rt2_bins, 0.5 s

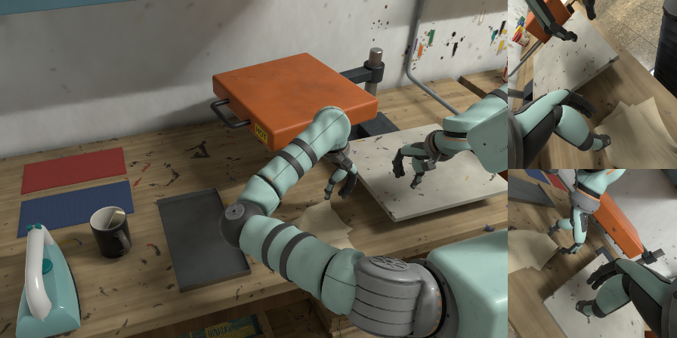R 417 -30 153, 0 -1 -100, 98 17 0, 32, tips 13 17 105, 18 61 105, 3 62 105. L 486 105 87, -9 34 -94, -26 90 35, 42, tips 13 -12 104, 18 -67 105, 3 -68 105. Camera -271 556 832, 75 -24 -61, -32 -95 -1

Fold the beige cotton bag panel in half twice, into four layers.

0 128 128 128 128 128 128 155 128 128 128 128 128 128 128 128 128 136 135 126 120 124 202 127 128 129 128 128 128 128 128 129 128
